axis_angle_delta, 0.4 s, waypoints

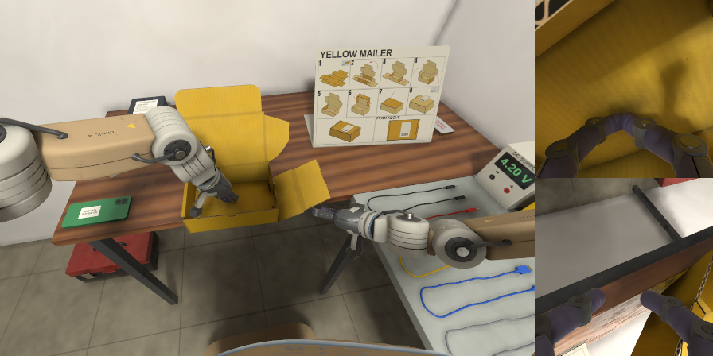R 406 -219 867, 70 41 -58, -8 86 50, 31, tips 0 -25 146, 0 23 147. L 484 24 878, 26 -18 -95, 53 85 -1, 0, tips 0 4 144, 0 -5 145. Base. Camera 92 -17 1413, 64 -12 -76, -19 -98 0

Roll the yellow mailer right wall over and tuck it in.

right position: 1.6 3.7 5.8; rotation: 0.81 0.41 0.43 17.3; gripper: 5.2; thumb: 0.0 -0.6 0.0; index: 0.0 1.5 -0.1
left position: -0.4 0.1 -1.2; rotation: 0.30 0.95 -0.12 0.8; thumb: 0.0 -2.9 -2.0; index: 0.0 4.2 -3.4
base: 0.0 0.0 0.0
